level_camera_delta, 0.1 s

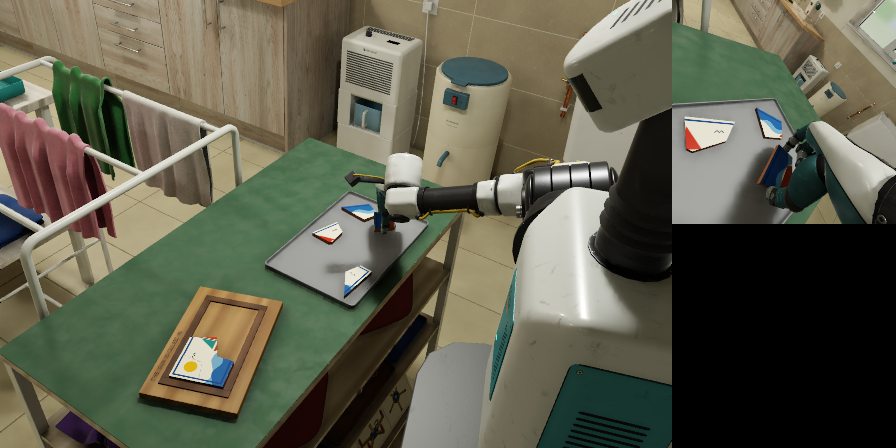R 145 851 1153, 0 100 1, -4 -1 100, 37, tips 15 11 124, 15 81 125, 7 45 63, -10 42 56, -22 41 51. Base. Camera 909, 3 60 80, 100 -4 0

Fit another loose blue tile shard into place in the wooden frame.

R465499457500462500485t500508499i501491499m500500500r499500499l500500500 B500500500
